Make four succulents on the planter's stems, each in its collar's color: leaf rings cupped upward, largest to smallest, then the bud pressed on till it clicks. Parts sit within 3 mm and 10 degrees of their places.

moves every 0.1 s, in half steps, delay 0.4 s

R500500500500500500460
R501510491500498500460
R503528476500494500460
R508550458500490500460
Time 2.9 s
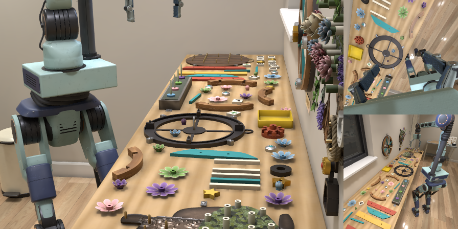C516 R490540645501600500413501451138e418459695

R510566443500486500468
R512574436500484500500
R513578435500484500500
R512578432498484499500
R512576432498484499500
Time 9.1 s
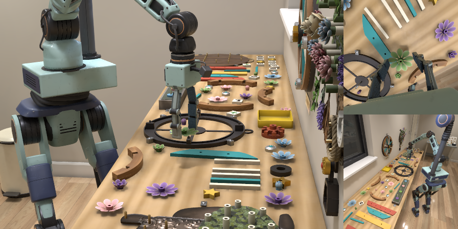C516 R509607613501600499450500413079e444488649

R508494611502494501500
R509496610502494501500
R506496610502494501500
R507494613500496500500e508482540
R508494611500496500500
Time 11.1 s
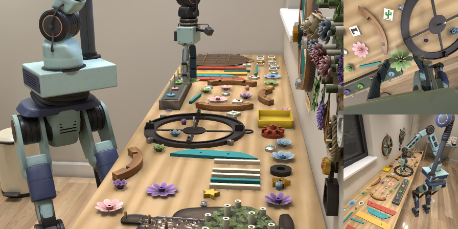C516 R517601734499600499469499405079e461475699

R508494611501494498500
R508496611501494498500
R509496610501494498500
R509494610503494499500
R508494604503494499500
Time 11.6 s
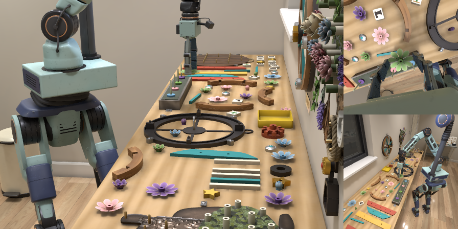C516 R519599764499600499473499404079e469482713

R505496583
R504498557500498500500
R504498528
hold
hold
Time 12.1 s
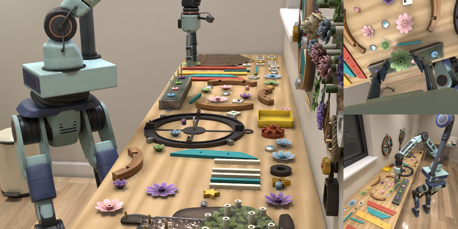C516 R521598793500600500479500402079e475491729

hold
R482506505
R464510513
R454512516
R454512513
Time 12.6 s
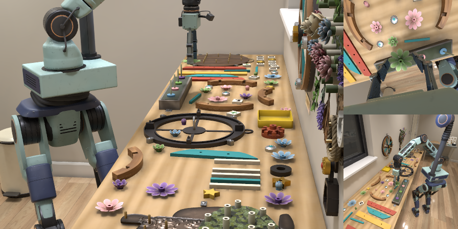C516 R521598798500600500479500402079e475493732

R458512511
R463510510
R480510506
R493514503
R500516500
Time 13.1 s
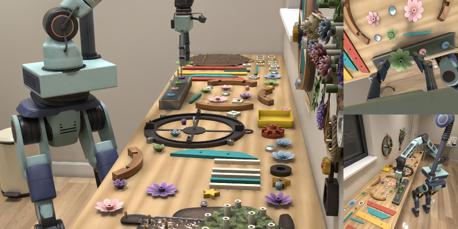C516 R511601801500600500479500402079e472490734

R500514500
R500514500
R500514500
R500510500
hold
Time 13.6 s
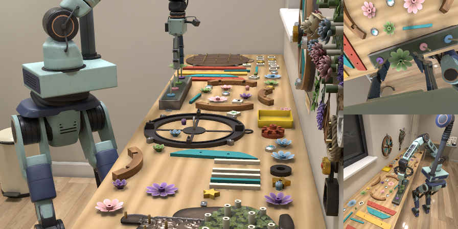C516 R508604803500600500479500402079e472491735

hold
hold
R500524500e512512500
R500548500
R500558500
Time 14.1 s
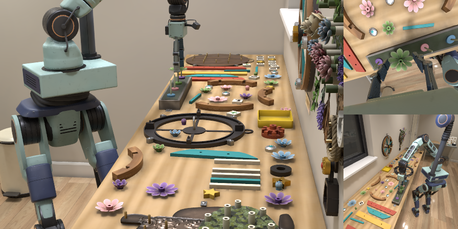C516 R508606803500600500479500402079e472492735

R499548502
R500530500
R502512501501500498511
R500502500
hold
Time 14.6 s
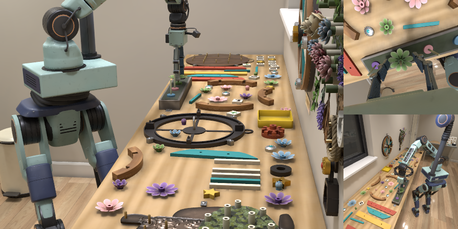C516 R507617803500600499479499402079e476497738

hold
hold
hold
R500474500
R501444498
